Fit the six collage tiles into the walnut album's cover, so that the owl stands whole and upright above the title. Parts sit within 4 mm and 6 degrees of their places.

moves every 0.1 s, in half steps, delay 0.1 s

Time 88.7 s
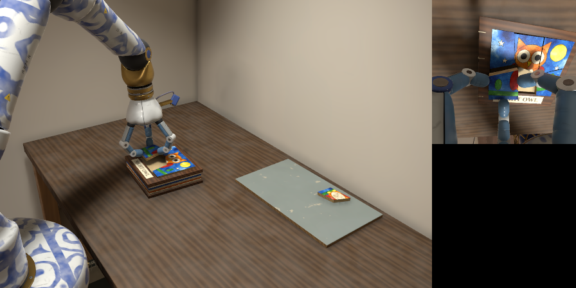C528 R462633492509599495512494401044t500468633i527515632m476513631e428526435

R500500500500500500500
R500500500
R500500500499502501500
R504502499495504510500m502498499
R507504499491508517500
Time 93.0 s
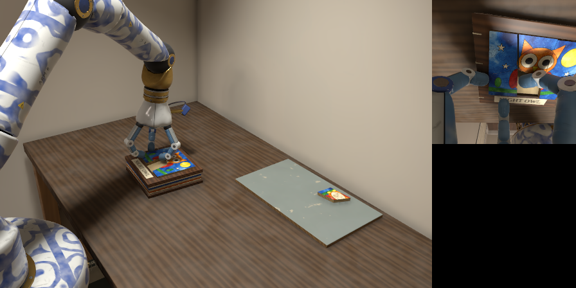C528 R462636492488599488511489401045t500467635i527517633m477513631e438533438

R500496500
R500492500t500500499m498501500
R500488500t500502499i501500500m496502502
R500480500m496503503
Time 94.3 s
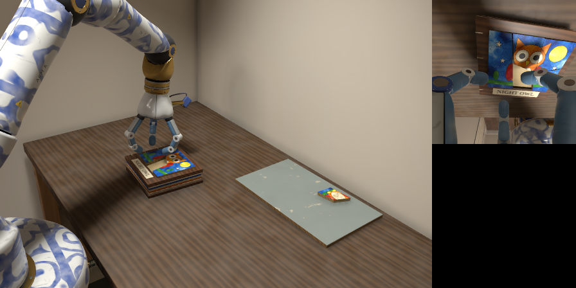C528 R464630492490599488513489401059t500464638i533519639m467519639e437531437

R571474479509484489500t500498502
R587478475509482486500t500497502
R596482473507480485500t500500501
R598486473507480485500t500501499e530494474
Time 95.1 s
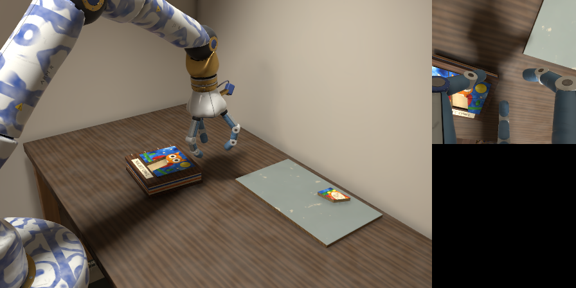C528 R501623481510599498538494408064t500460642i535520642m465520642e446528427

R601500470506480483500
R601500470505480482500
R600502472505482482500
R598504473505482482500
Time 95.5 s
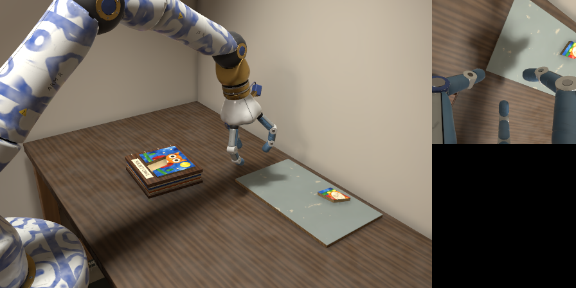C528 R523623475522598504550492414065t500459642i535520642m465520642e454530424

R600508472503482480500
R601510470503482480500
R601514470503482480500
R598518470502482479500
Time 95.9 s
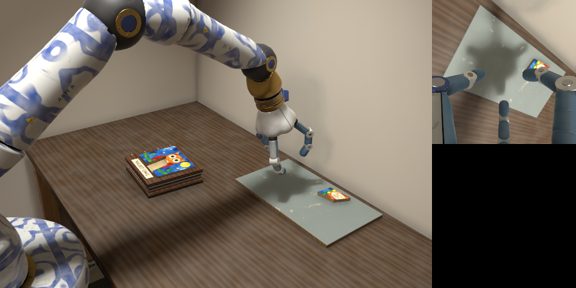C528 R545625469533594510560487421065t500459642i535520642m465520642e462535421

R593522473501482480500
R583524477501484480500
R571526479500486483500
R550524486502490487500
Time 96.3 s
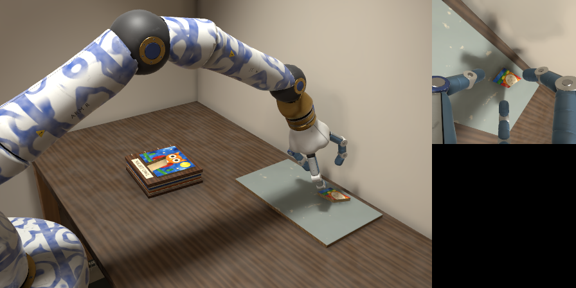C528 R564630464543589514568478430065t500459642i535520642m465520642e472544417

R530520494500494492500
R514512498
hold
R499500499501500499500
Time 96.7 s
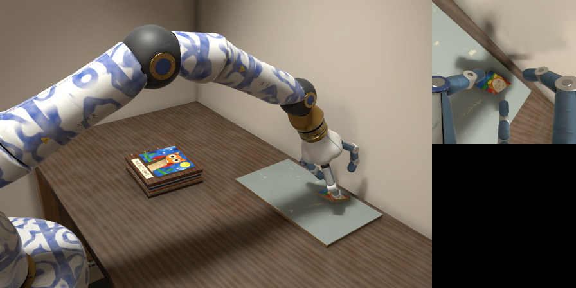C528 R570633462547587516570475433065t500459642i535520642m465520642e476549416

hold
hold
R508514500
R516526502
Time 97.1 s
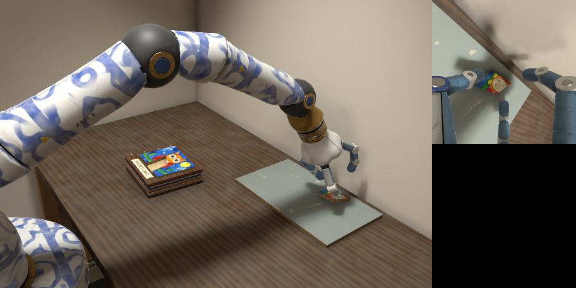C528 R570634462547587517570475433065t500459642i535520642m465520642e476549416

R513528502
R503520500t500503497i498499497m503499497
R499512499t500504498i496498499m504498499
R500510500t500506498i494497499m506497499
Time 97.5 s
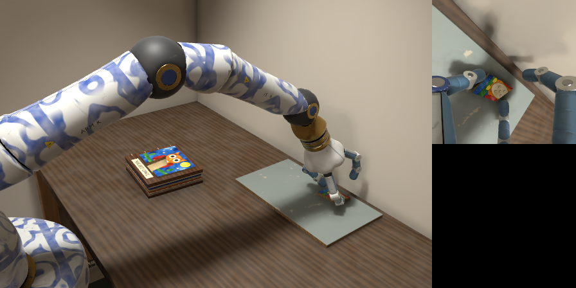C528 R572639463547587517570475433062t500461641i534519641m467519641e478553416

R500510500t500502497i498499497m502499497
R500508500t500501501i498499499m502499499
R500506500t500497500i502501498m498501498
R500504500t500501496i499500496m500500496
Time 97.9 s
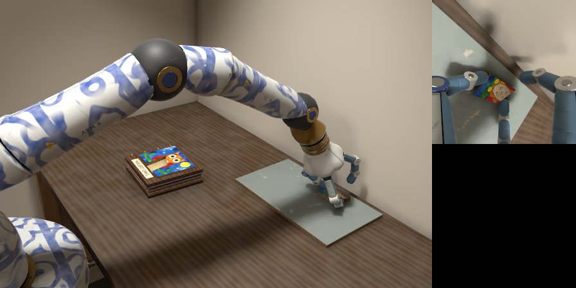C528 R572641463547587517570475433054t500464640i530517639m470518639e478554417

Rt500502499i498499499m501499499
Rt500505499i494497498m506497498
Rt500505499i494496498m506496498
R496500498
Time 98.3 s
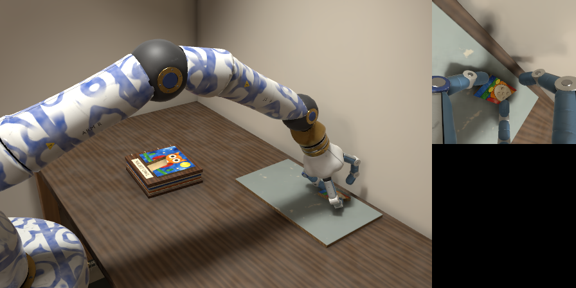C528 R572641463547587517570475433050t500466638i527516637m472517637e478555417

R485500495
R471498492t500505496i497498495m505495494
R457498486500498500500t500506495
R451500483
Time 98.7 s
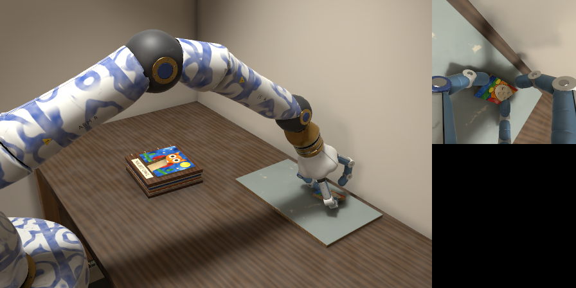C528 R568641461547586517570475433044t500467636i522513632m474517635e476551416

R450500482t500505497i500500499m503494497
R448500483
R447498482t500504499i501501501m503494498
R452500485t500503499i502501501m502494498
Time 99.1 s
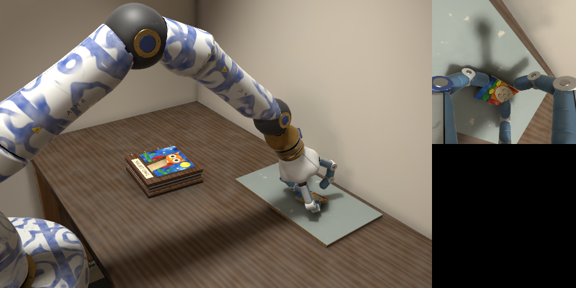C528 R557641457548586517570475433044t500467634i522512630m473518633e471541416

R464502488i502502501m501495499
R479502492t500502499i501500500m501498499
R492500497t500501500i499499499m501501500
Rt500499501i500499499m500501501
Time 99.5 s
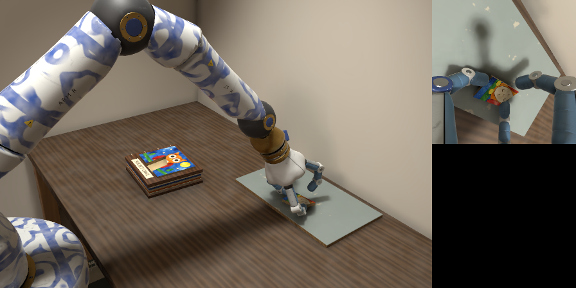C528 R550642455547586517570475433046t500467635i523513631m472517634e466536416

Rt500498503i501500500m499501503
Rt500498502i502501500m498501503
Rt500497504i503502501m498501504
Rt500496504i508505509m496501505
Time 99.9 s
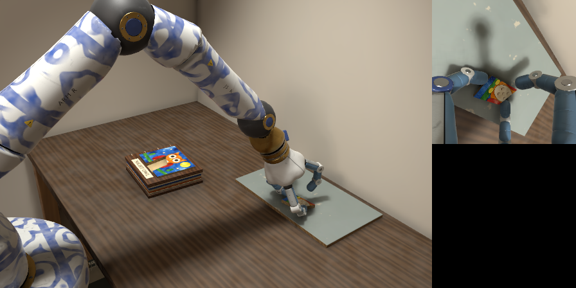C528 R550642455547587517570475433049t500465637i524513630m471519636e466536416

Rt500496504i508505509m497500503
Rt500497501i507504507m497500502
Ri503502503m497500501
Rt500498499m496500501
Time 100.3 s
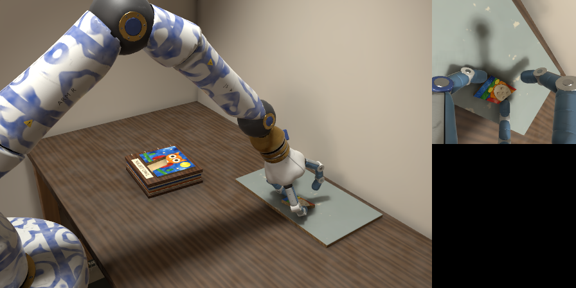C528 R550641455547587517570475433058t500463640i532518639m469520640e466536416

Rt500499498
Rt500501496
Rt500501498m495499502
R500502500t500500502
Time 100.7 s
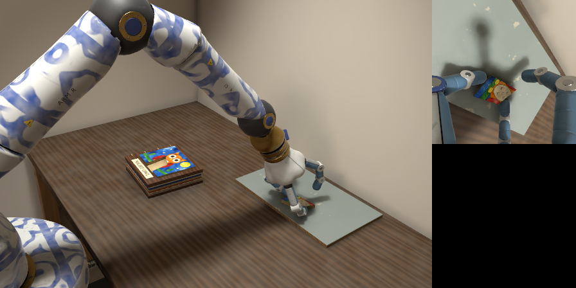C528 R550641455547587517570475433059t500463637i533519640m469520640e466536416

R500500500t500498504m494499502
R500496500
R499494499m494500501
R499492499m495500501e500494492
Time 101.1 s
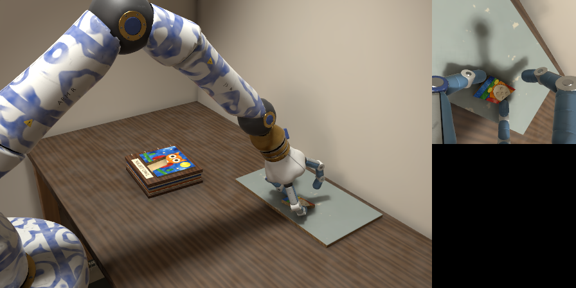C528 R550640455547587517570475433062t500461640i533519640m465519641e466535415

R500488500e500494492
R500480500m502500500e496490493
R499474501m504500499e493488493
R500478500e496490493
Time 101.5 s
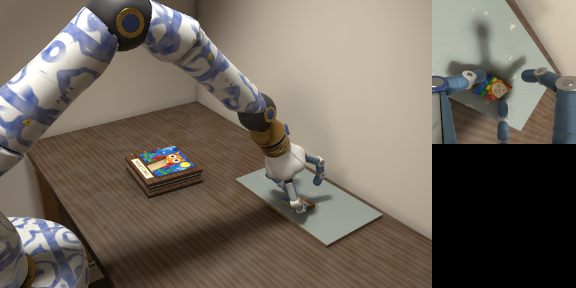C528 R550637455547587517570475433063t500461640i533519640m463519641e465534414

Rm502500499e499496496
R500498500
hold
hold
R499498499497502511500t500504496i496498495m504498495
